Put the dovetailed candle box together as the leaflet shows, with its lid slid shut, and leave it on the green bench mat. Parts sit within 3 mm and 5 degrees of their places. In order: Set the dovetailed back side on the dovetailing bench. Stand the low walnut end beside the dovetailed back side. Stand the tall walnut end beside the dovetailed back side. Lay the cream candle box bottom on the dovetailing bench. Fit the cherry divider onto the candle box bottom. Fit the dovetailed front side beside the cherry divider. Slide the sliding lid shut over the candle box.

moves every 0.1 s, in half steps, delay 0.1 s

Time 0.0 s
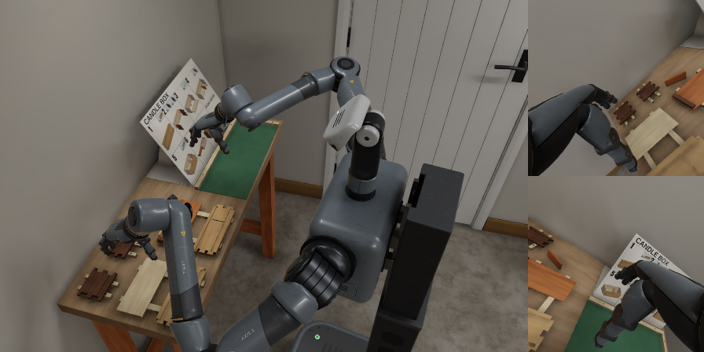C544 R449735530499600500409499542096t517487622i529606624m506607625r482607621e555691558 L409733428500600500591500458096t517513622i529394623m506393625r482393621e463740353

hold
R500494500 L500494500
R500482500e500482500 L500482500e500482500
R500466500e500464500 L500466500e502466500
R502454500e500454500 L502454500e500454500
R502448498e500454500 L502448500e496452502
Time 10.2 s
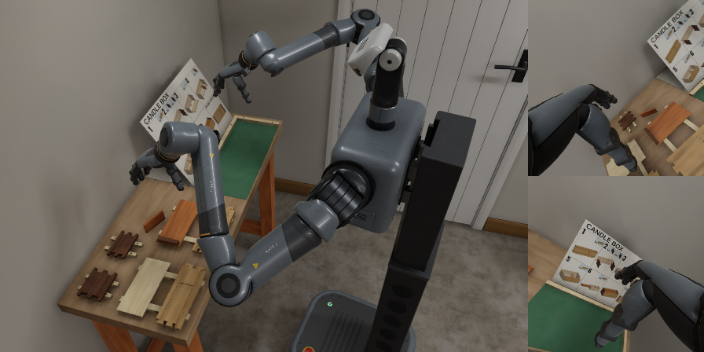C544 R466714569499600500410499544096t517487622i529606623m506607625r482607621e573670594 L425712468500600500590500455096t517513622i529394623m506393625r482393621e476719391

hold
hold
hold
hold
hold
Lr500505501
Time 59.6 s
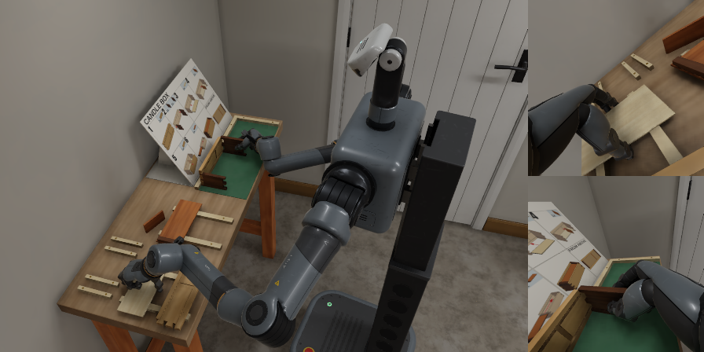C544 R468777581428565525532499595006t517535623i524557625m506557624r486543556e583755554 L404785435498600501596502471076t517499624i528405627m506407624r487459561e496719369

hold
R502502500 Lr500499497
hold
hold
Lr500499499
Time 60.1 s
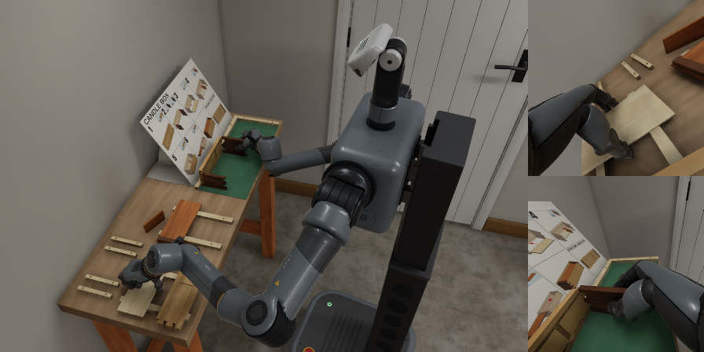C544 R468777580428565525532499595006t517535623i524557625m506557624r486543556e583755554 L404785435498600501596502471076t517499624i528406627m506408624r487458557e496719369

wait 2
R498502502
R496500504
R492500504
R488502504
R488502502
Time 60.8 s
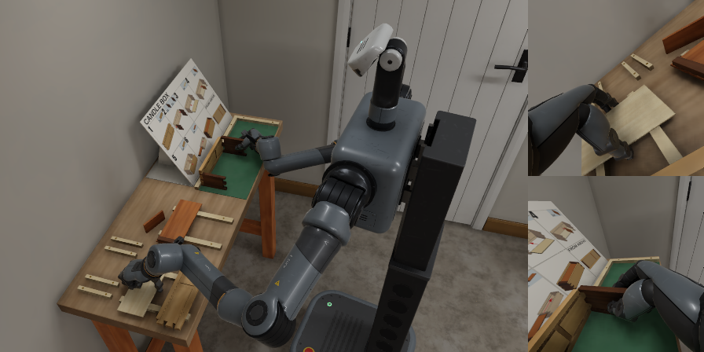C544 R467777581429565525532499595006t517535623i524557625m506557624r486543556e582755554 L404785435498600501596502471076t517499624i528406627m506408624r486458557e496719369

R490500502500498500500
R490502502
R490502504t503519494
R492502502
hold
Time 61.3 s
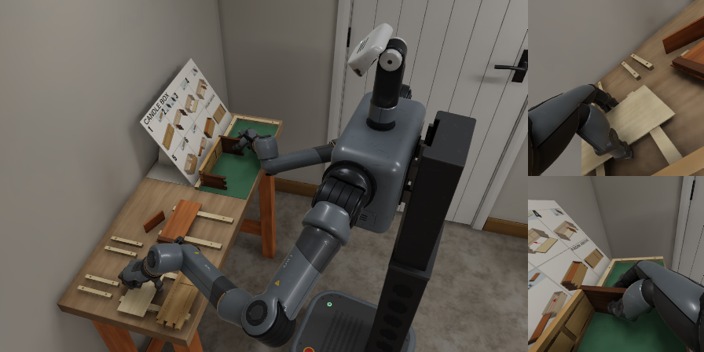C544 R465777582428565524531499595006t517535624i524557625m506557624r486543556e580755554 L404785435498600501596502471076t517499624i528406627m506408624r486458557e496719369

R500500500
hold
hold
hold
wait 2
Rt502514495i499491496m500494497 L500486500
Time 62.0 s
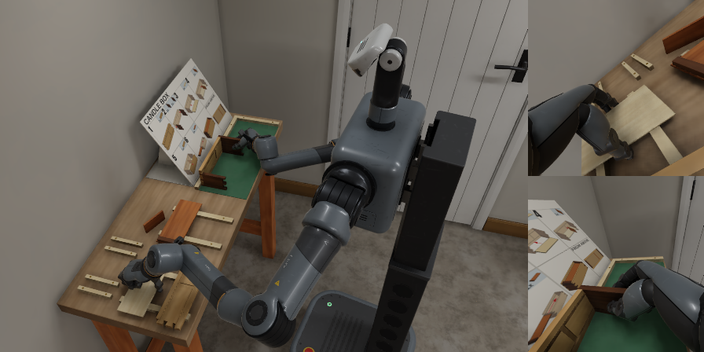C544 R465777581428565524531499595006t517535624i524557625m506557624r486543556e580755554 L404785435498600501596502471076t517499624i528406627m506408624r486458557e496719369

Rt501505499i500497499m500498499 L502468502
Rt500499500i500501500m500501500 L508442510
Rt500499500i500501500m500501500 L519426523
Rt500498500i500502500m500502500 L539438549
Rt500498500i500502500m500502500 L558464570
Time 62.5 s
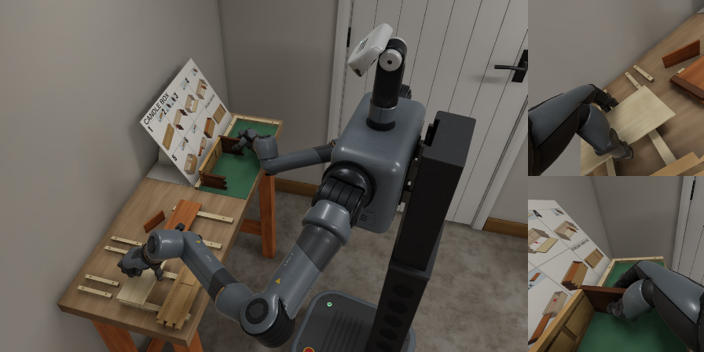C544 R465777581428565524531499595010t516533624i525559625m506559624r486543556e580755554 L409771440498600501596502471076t517499624i528406627m506408624r486458557e495713367

R508494498t500495500i501506500m500505500r500499502 L566484582
R518484495t500491500i501511500m500511500r500499505 L568496584
R534468489t500487500i501515500m500515500r500499505 L570500584e489536528
R550454487t500484499i502516500m500517500r500499505 L570500584e485538534
R562450494500500498500t500483499i502517500m500517500r500499505 L570502584e485544542
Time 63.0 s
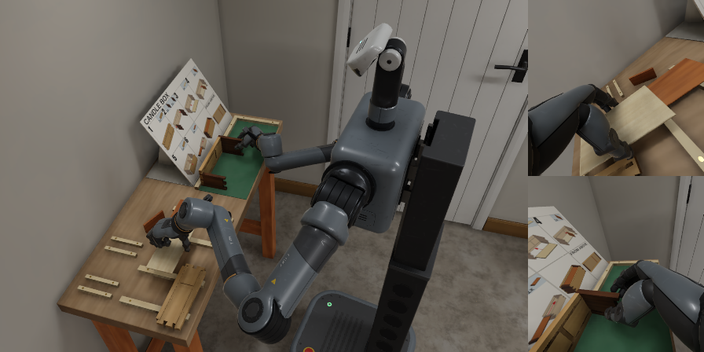C544 R472771579428565524531499595041t516519624i526575625m506576625r487541562e586755554 L428769463498600501596502471076t517499624i528406627m506408624r486458557e493722374

R566456510502498496500t500482500i502517500m500517500r500499505 L570502584e485546550
R557482542502496494500t500482500i502517500m500517500 L570500586500502500500e484544556
R544506573502494492500t500486500i501513500m500513500 L570500586
R536518587502494490500e547470533 L568502584
R534522587504494490500e541468533 L568502584
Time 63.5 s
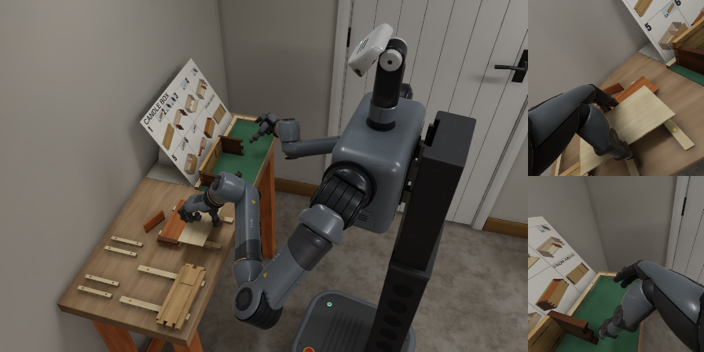C544 R485767590431569522527496596087t516495624i528599625m506598625r487540567e599751558 L445769484498600501595503470076t517499624i528406627m506408624r486458557e489732386

R532520579504494490500e535470529 L568500584
R528516567502496492500e527474523 L570500584
R519510547502498494500 L570500584t499482500i500504500r500499500
R511506530502498496500 L568502584
R504504514 L566504586
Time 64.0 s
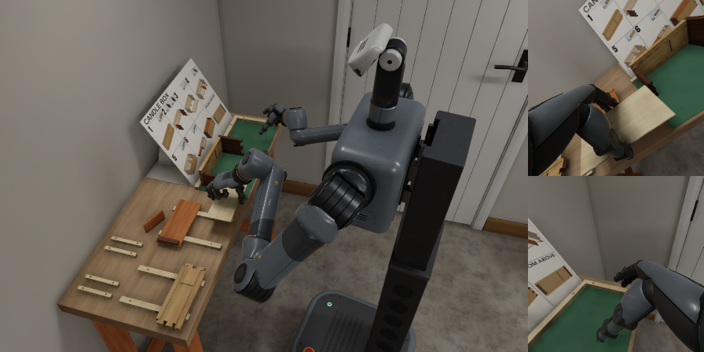C544 R493771609436574521522492597090t516493624i528600625m506600625r487541567e607743566 L466770510498600501595502470076t516499624i528406626m506408624r486457557e487744414

R502500504 L562508588e507510592
L555516591502502500500e509504590
L547526593502504500500e514502588
L537536595e518498588
L525540595500504500500e520492583
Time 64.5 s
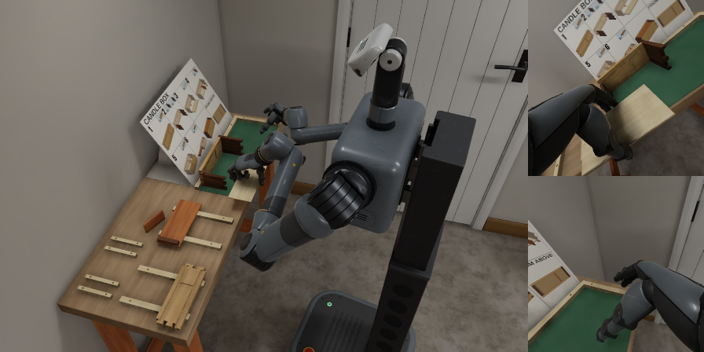C544 R493771609436574521522492597090t516493624i528600625m506600625r487541567e608743566 L481776536497600501595503468076t515499624i528406626m506408624r486457557e491745439

L511542590e518488576
L498540578502504498500e516484564
L483526550t501482501i500503501m500515499
L475512523
R500500498 L482504507502500500500
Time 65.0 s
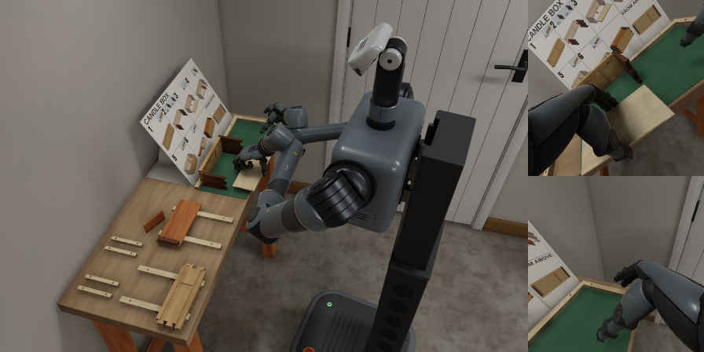C544 R493772609436574521522492597090t516493624i528600625m506600625r487541567e608743566 L480784553498600500594502466076t516499624i528406627m506408625r486457557e494742453

L492500500
hold
hold
hold
hold
hold
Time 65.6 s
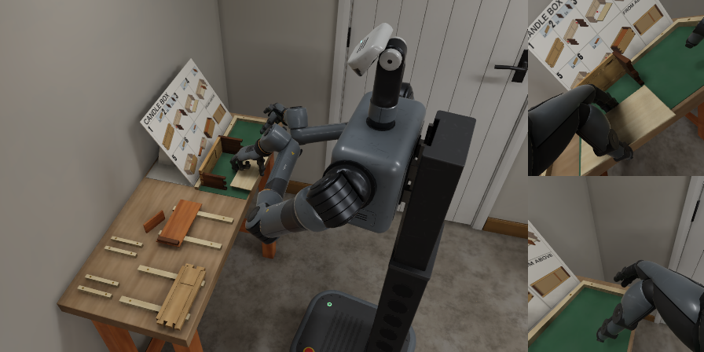C544 R493772609436574521522492597090t516493624i528600625m506600625r487541567e608743566 L478784553498600501594502466076t516499624i528406627m506408625r486457557e494742453

Lt502482501
L496502502
L488504504500498500500
L482502505
L480502505
L484500504502500500500
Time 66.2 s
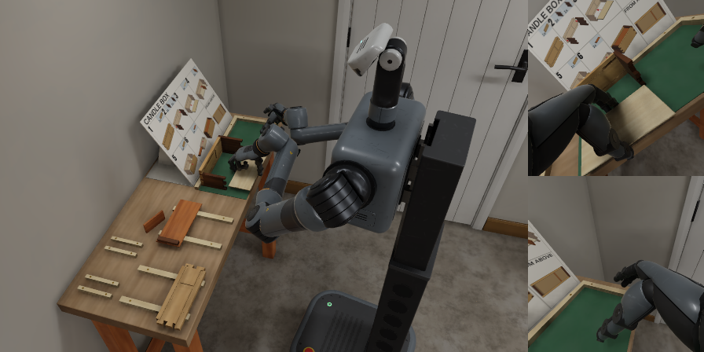C544 R493772609436574521522492597090t516493624i528600625m506600625r487541567e608743566 L476785554498600501594502467076t517500624i528406627m506408625r486457557e493741454

hold
hold
hold
L498500500500500502500
L494500500500502502500
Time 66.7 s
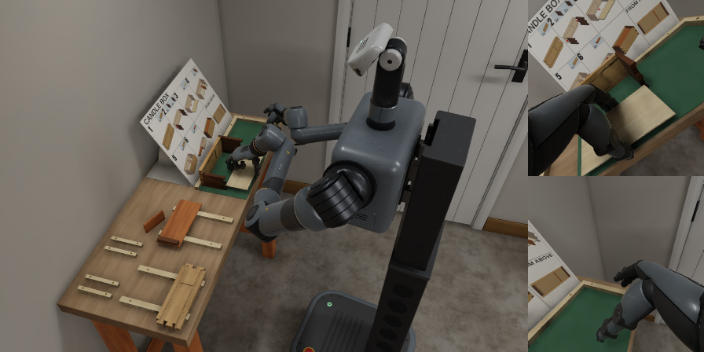C544 R493772609436574521522492597090t516493624i528600625m506600625r487541567e608743566 L474785555497600502594503467076t517500624i528406627m506408625r486457557e493741454

L492500500500502502500
L490500502
L492500502
hold
L498498500
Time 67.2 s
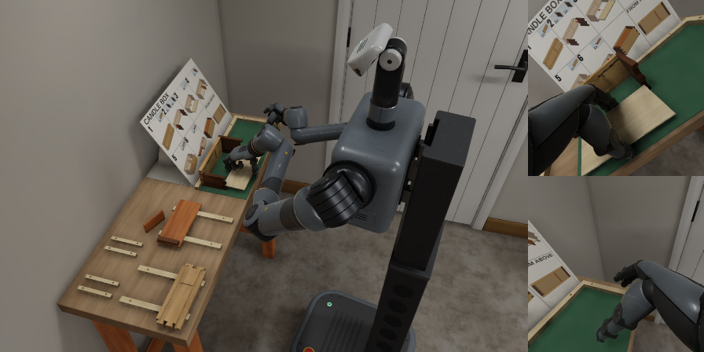C544 R493772609436574521522492597090t516493624i528600625m506600625r487541567e608743566 L472785555497600502594504466076t517500624i528406627m506408625r486457557e493740454

L494498502500498500500t499482500i501503500
L490498504500496500500
L490500504500496500500
L492500504500496500500
L492498504
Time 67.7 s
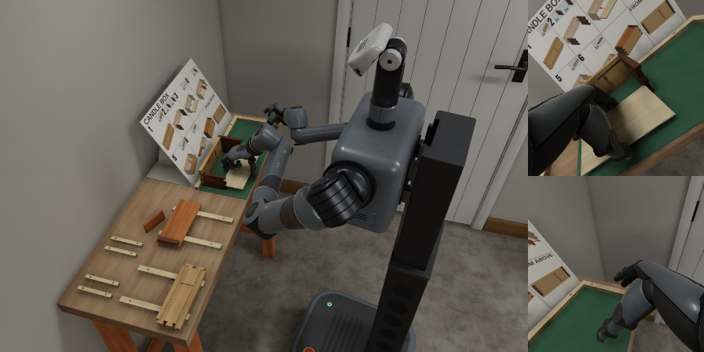C544 R493772609436574521522492597090t516493624i528600625m506600625r487541567e608743566 L470785556497600502595504469076t516499624i528406626m506408625r486457557e493739456

L492500502
L492500502
L492498502
L492500502
L492500502
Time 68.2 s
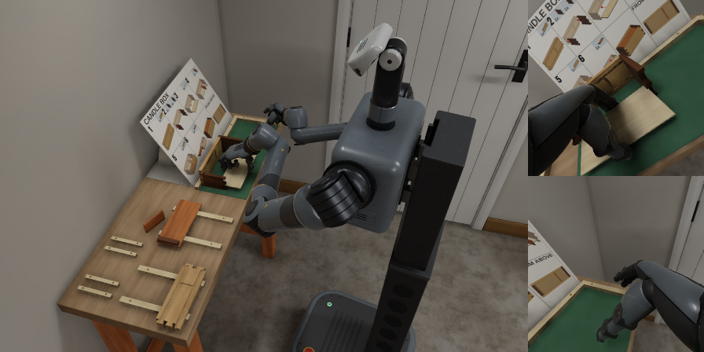C544 R493772609436574521522492597090t516493624i528600625m506600625r487541567e608743566 L467785557497600502595504469076t516499624i528406626m506408625r486457557e492739457

L492498502
L490498502
L490500502
L492500502
L492498502
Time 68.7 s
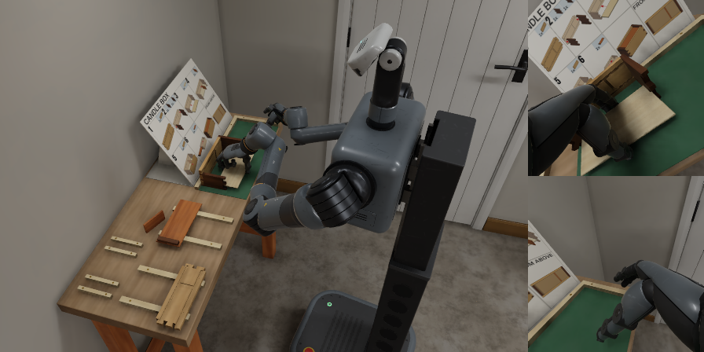C544 R493772609436574521522492597090t516493624i528600625m506600625r487541567e608743566 L465785557497600501595504469076t516499624i528406626m506408625r486457557e492738457

L494498502t501482501i501503501
hold
L500500500
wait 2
Lt500491501i500502500m500507500
Lt499500500i500501500m500501500
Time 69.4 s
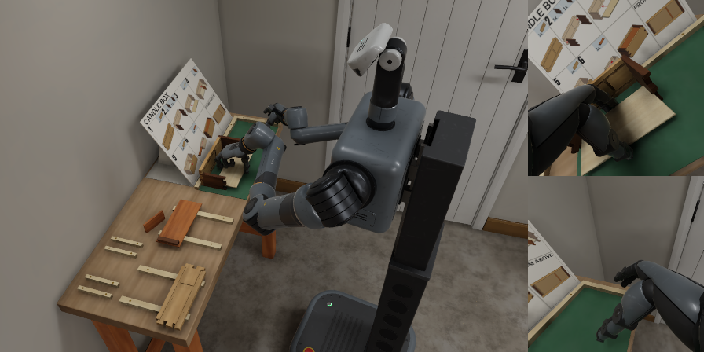C544 R493772609436574521522492597090t516493624i528600625m506600625r487541567e608743566 L464785558497600502595504469076t516500624i528406627m506408625r486457557e492737458

Lt500501500i500499500m500499500
Lt500501500i500498500m500498500
Lt500501500i500497500m500498500
Lt500502500i500497499m500497500
Lt500502500i500499500
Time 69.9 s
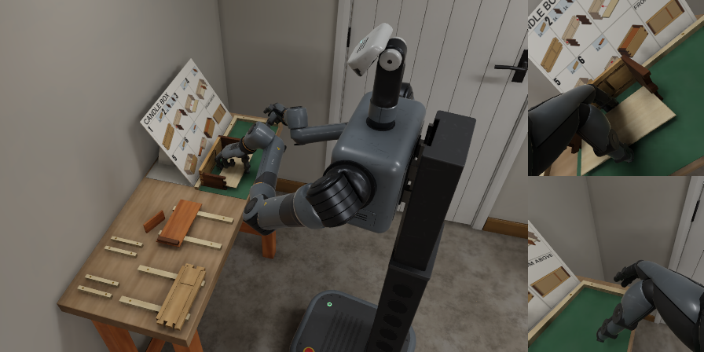C544 R493772609436574521522492597090t516493624i528600625m506600625r487541567e608743566 L464785558497600502595504469082t516503624i528404626m506405625r486457557e492737458

Lt501503500i500498499m500496500r500501502
hold
Lt501502500i500497499m500496500r500501504
Lt500502500r500502506
Li500498500r500502506
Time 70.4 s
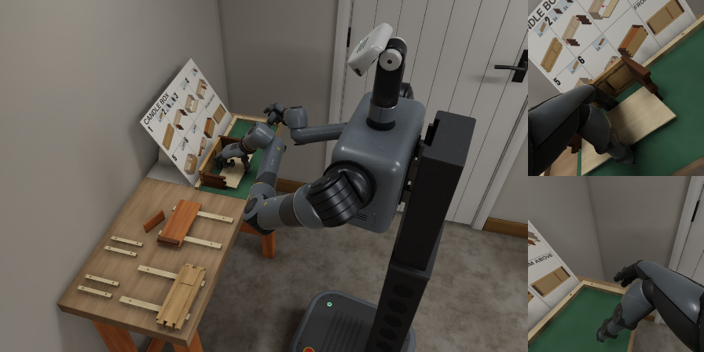C544 R493772609436574521522492597090t516493624i528600625m506600625r487541567e608743566 L464785558497600502595504469091t517507624i528401625m506399625r487459561e492737458

Li500499500r500501505
Li500499500
hold
L500496500t500494500i500503499m500505500r500500501
L500486500t500489500i499509500m500511500
L500468500t500489500i499509499m500512500e488490500
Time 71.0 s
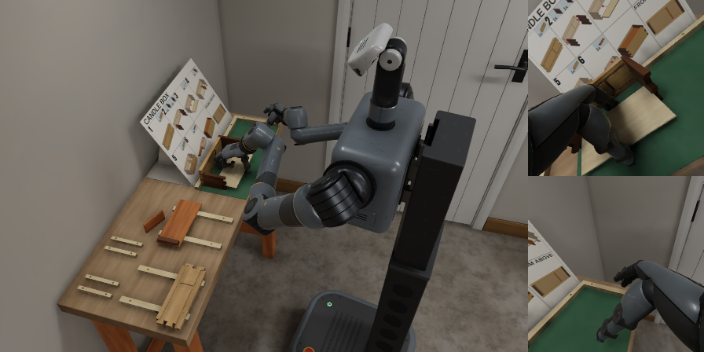C544 R493772609436574521522492597090t516493624i528600625m506600625r487541567e608743566 L464784558497600502595504469085t517504624i528402625m506402625r487460566e492737458

L500450500t500490500i499510500m500512500e484486500
L498434498t500489500i499510500m500512500e484484502
L498420496t500488500i499511500m500512500
L488418488498502500500t500490500i499510500m500512500
L473428473498506500500t500491500i499511500m500512500e467482481
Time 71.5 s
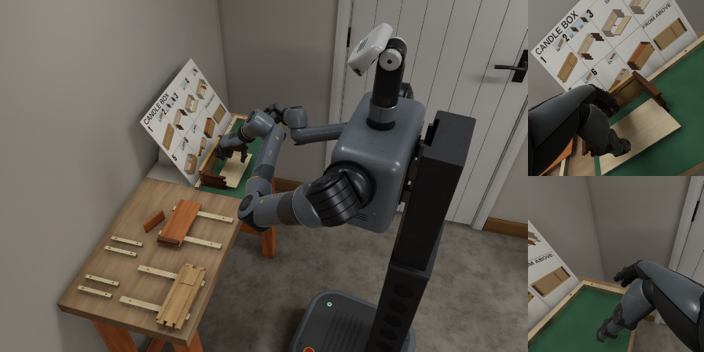C544 R493772609436574521522492597090t516493624i528600625m506600625r487541567e608743566 L464767557497600502595504469049t517486624i527419625m506422625r487460567e487733458

L457446457500508500500t500491500i499513500m500512500e449476457
L444470446500510498500t500490500i499508500m500506500e458488443
L438484440498510498500t500495500i499507500m500504500e472502439
L438492438498512498500t500496500
L438492440500512500500t500498499i500503499m500503499
